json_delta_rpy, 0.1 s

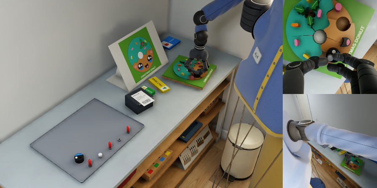R 129 -659 61, -1 -3 -100, -92 39 -1, 3, tips 0 -16 160, 15 16 161, -15 3 157. Camera 851 949 1276, -18 -76 -63, -98 22 1

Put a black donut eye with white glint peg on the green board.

{"arm": {"position": {"x": -0.2, "y": 0.0, "z": -2.1}, "grip": 0.00}}
